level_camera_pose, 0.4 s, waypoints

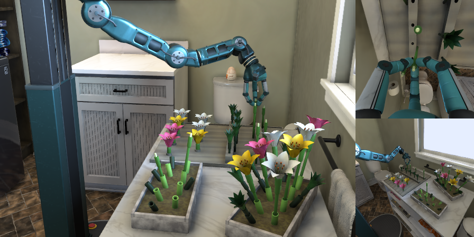R 320 442 1528, 8 99 -7, -78 10 61, 7, tips 0 -12 151, 10 6 151, -10 6 151. Base. Camera 585, 0 32 95, 100 0 0
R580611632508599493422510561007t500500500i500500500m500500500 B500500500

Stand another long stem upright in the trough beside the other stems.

R580601632508599493422511561000t500510495i486493492m514493492
